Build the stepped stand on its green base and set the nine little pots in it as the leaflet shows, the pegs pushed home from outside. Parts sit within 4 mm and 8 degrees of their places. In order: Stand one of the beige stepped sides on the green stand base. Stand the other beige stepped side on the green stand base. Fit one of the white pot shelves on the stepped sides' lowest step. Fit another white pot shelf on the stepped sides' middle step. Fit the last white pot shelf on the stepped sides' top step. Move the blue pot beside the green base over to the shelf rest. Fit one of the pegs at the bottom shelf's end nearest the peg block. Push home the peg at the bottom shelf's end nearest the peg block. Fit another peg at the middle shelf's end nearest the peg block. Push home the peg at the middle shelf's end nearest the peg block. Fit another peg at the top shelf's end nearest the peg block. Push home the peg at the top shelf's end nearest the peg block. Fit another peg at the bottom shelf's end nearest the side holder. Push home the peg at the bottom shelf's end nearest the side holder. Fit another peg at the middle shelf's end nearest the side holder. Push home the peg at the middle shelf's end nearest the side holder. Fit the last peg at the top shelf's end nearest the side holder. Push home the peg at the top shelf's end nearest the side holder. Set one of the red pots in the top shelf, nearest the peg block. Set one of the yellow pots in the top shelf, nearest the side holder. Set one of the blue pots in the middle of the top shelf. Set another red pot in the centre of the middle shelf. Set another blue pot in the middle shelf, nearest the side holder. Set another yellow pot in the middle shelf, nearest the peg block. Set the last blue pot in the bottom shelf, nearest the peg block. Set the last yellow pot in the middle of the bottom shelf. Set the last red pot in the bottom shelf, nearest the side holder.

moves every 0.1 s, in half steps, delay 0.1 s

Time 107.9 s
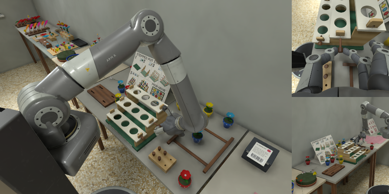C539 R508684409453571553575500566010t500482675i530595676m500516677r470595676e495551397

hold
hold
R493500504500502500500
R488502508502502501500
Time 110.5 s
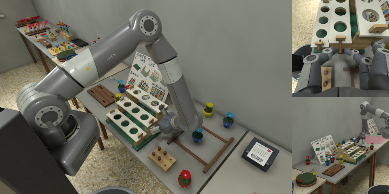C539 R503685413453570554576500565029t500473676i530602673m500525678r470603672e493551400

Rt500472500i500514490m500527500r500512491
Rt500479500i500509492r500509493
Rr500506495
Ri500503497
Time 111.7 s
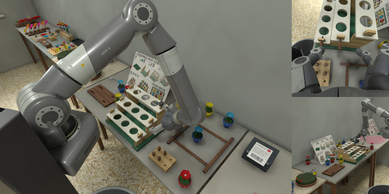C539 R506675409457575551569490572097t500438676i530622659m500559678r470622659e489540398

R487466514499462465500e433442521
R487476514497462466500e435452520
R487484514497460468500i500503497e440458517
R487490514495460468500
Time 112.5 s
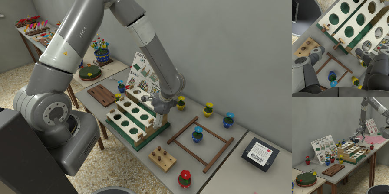C539 R502667415477593527504473596097t500438676i530622659m500559678r470622659e464520404

R487508514489456476500
R487510514488456478500
R488508516488454478500e451500526
R487508514486456481500
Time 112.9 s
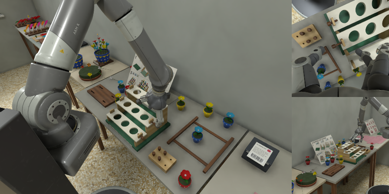C539 R499669417488598514467483593097t500438676i530622659m500559678r470622659e454518408

R487510512487460483500
R491516511488468487500
R494528508489474491500
R497540505494482493500
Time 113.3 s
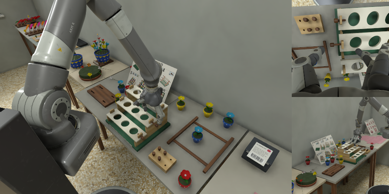C539 R496672420498600502438497579097t500438676i530622659m500559678r470622659e445519413

R499552502
R499552498
R499540498e519528516
R500524500e510518512
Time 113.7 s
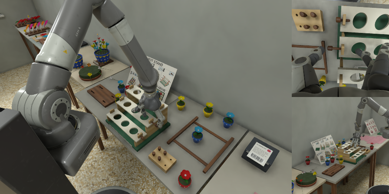C539 R496682420501600499432501573097t500438676i530622659m500559678r470622659e449526418

R498510501e507506502
R500500500500500500500e504500499
Re500498500
hold
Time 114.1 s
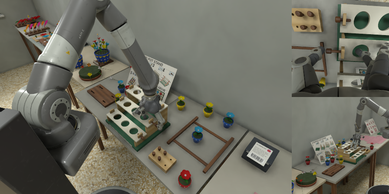C539 R496685420501600499432501574097t500438676i530622659m500559678r470622659e451528419

hold
hold
R498500501t500504500i500502498m500496500r500502498
R497500503t500512500m500488500
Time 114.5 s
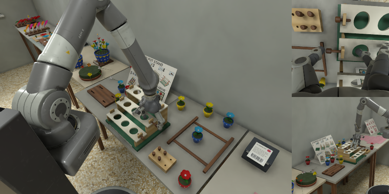C539 R496685421501600499432501574097t500438676i530622659m500559678r470622659e451528419

R495500505m500488500
R495500505t500503500i500503497m500488500r500503497
R495500505t500494500m500488500
R495500505t500499500m500495500
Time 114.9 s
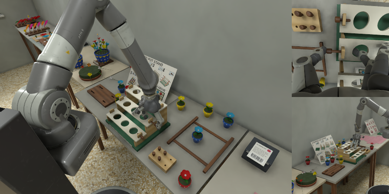C539 R495685421501600499432501574079t500446676i530621660m500548678r470621660e450528420

R495500505t500510499i500501499m500487498r500501499
Rt500522498i500498502m500478495r500498502
R497500503t500528496i500494504m500468491r500494504
R495500505t500524497i500493505m500469492r500493506
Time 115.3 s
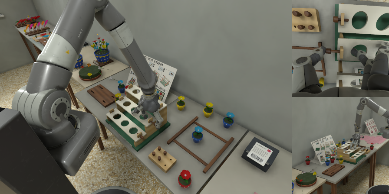C539 R494686422501600499432501574072t500446676i530619662m500542678r470619662e449528420

Rt500526495i500493505m500467490r500493505
Rt500525495i500492505m500468490r500492505
Ri500492505r500492505
Ri500492505r500492505
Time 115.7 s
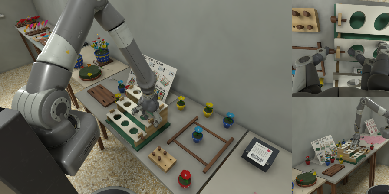C539 R494686423501600499432501574053t500456675i530613666m500533677r470613666e449528420

Ri500492505m500467489r500492505
Rt500522495i500494504m500470490r500494504
Rt500510499i500497502m500486497r500497502
Rt500499500i500501499m500501500r500501499
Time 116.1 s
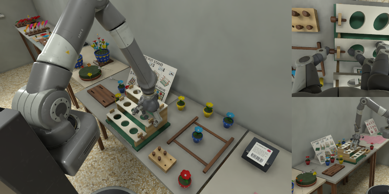C539 R494685423500600500432500574053t500456675i530610668m500533678r470610669e450528420

R500500500497500497500t500498500m500502500
Rt500497500m500503500
Rt500497500m500503500
Rt500493500i500504497m500511500r500504497
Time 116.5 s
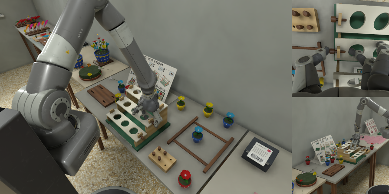C539 R494685423501600499432501574059t500454675i530611667m500536678r470611667e449528420

Rt500495500i500507495m500510500r500510493
Rt500499500i500509494r500512491
Ri500510493r500510492
Ri500507494
